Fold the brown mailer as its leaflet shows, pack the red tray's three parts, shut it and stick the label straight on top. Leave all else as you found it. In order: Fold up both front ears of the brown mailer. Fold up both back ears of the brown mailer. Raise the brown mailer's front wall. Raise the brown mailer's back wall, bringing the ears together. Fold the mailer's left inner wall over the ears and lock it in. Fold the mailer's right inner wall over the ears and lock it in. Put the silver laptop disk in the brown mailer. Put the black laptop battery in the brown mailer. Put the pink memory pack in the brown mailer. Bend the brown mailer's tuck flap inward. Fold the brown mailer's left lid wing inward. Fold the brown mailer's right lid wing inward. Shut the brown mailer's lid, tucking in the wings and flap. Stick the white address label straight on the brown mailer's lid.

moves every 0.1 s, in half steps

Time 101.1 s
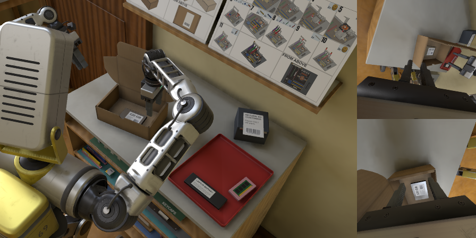C546 R494703453500600501458500409059e518640388 L421692494552582476574442465022e343657456

R609500440
R602504433497504500500
R590512419497510500500
R574518404499514498500
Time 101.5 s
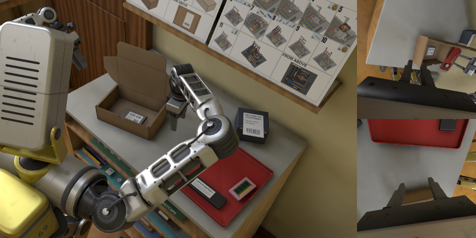C546 R515705437500600500454500411059e532641371 L421692494552582476574442465022e342657456

R560524394500516500500
R552526390500516500500e542514390
R548528388500516500500e540536386
R546526389499518498500e536556384
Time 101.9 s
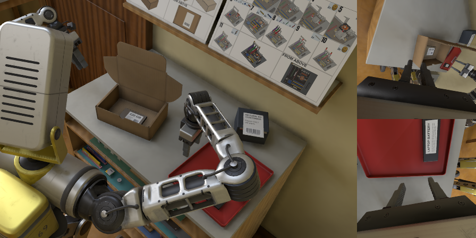C546 R526711413500600501444501417059e543646346 L421692494552582476574442465022e342657456

R548528388497518500500e527574386
R548526391498516501500
R547526393498516501500
R537520417499512498500
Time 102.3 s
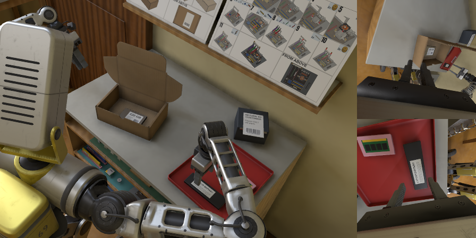C546 R536717390499600501434500425059e546662321 L421692494552582476574442465022e342657456

R520512456
R508504487497502500500
R503500498
hold
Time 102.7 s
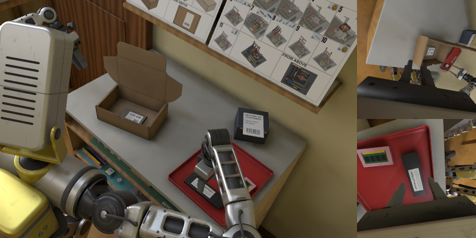C546 R537717387500600500433500426059e545666315 L421692494552582476574443465022e342657456

hold
hold
R503522500500500500506
R503544500
R503548500
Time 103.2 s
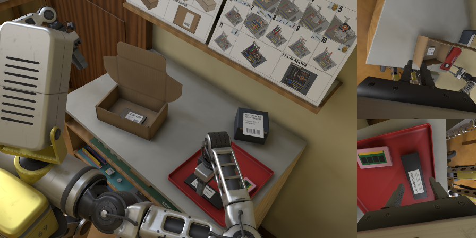C546 R538722387500600500433500426065e545667315 L421692494552582476574443465022e342657456

R503540500
R500532500
R500524500
R500514500
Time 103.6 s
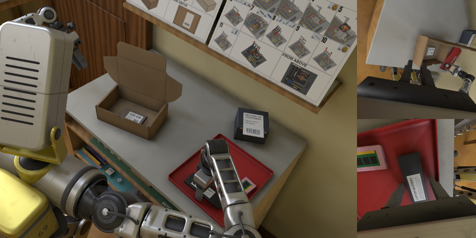C546 R538729387500600500433500426065e545668315 L421692494552582476574443465022e342657456

hold
hold
R499500498500500500470
hold
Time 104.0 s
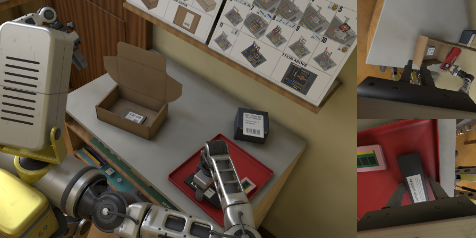C546 R538730387500600500433500426048e545668315 L421692494552582476574443465022e342657456

hold
hold
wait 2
R499444506500498500500
R495396518500494500500
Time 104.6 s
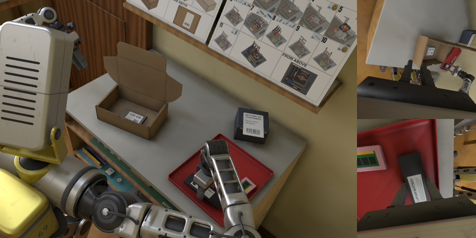C546 R538726387500600500433500426047e545668315 L421692494552582476574443465022e342657456

R478398555500488500500
R461432591500484500500
R453460614500482500500
R449474619500482500500
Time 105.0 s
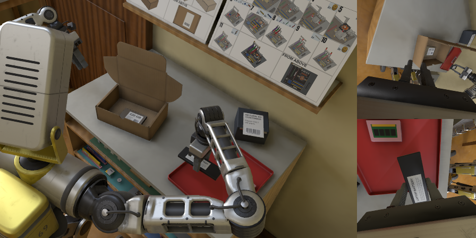C546 R531710404500600499442499419047e546655334 L421692494552582476574443465022e342657456

R449480622502482499500e480454627
R449482622503480500500e467462624
R448480620503480500500
R441482618503482500500
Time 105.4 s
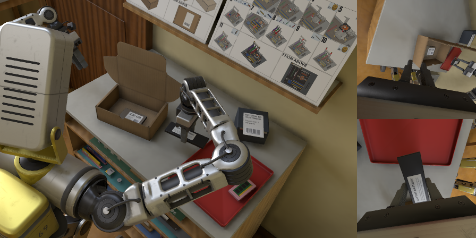C546 R520705430500600499454499411047e540647361 L421692494552582476574443465022e342657456

R425486605
R406492589
R393496573e432490587
R385498566500500500500e426494582
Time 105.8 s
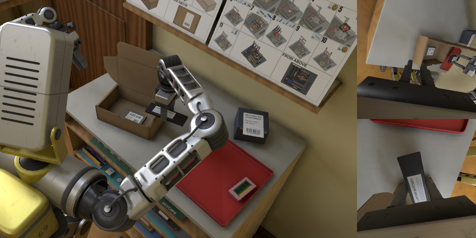C546 R500703450500600500458500409047e527645383 L421692494552582476574443465022e343657456

R386500564e419498577
R386504561e413506571
R396524557e417520563
R411554548e429536555
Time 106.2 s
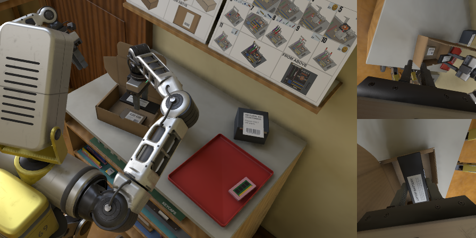C546 R476706463500600499458499409047e508647399 L421692494552582476574443465022e343657456

R448592530e460548538
R481612511e492554520
R500588500e506540508
R504546499
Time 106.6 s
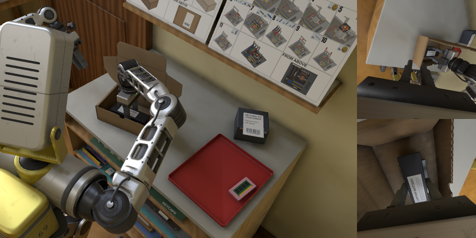C546 R469725467500600499458499409047e503657405 L421692494552582476574443465022e343657456

R503516500
hold
hold
hold
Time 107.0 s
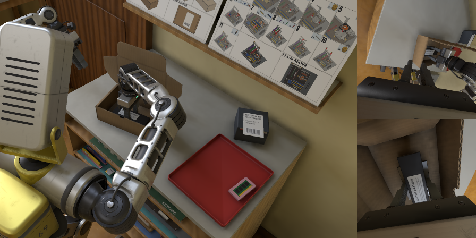C546 R469728467500600500458500409047e503658405 L421692494552582476574443465022e343657456

R502500499500500500514
hold
hold
hold
R500472500
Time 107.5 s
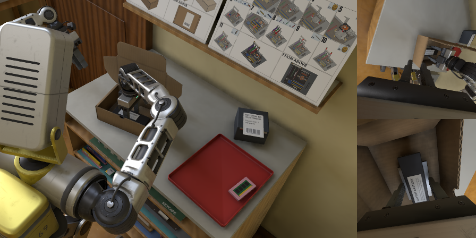C546 R469728466500600500458500409061e503658405 L421692494552582476574443465022e343657456

R500422500
R511390495
R532394483
R560424467500500500540
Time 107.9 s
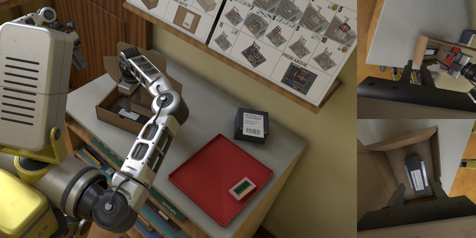C546 R472708465500600500458500409061e505649401 L421692494552582476574443465022e343657456

R589464452500500500540
R607492444500500500531e583482434
R612500440
R609500440
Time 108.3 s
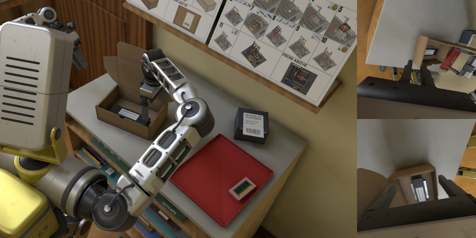C546 R493703453500600501458501409110e522645387 L421692494552582476574442465022e343657456

R609502440
R606506435497502500500
R601510428497506500500
R595516423500512500500
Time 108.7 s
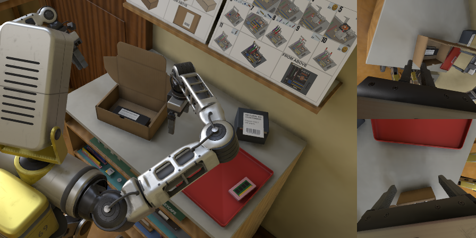C546 R516705439500600500456500410110e536647370 L421692494552582476574442465022e342657456

R592520418500518500500e543514408
R590522417499522498500e535514407
R589522415499522498500
R589522415500522500500
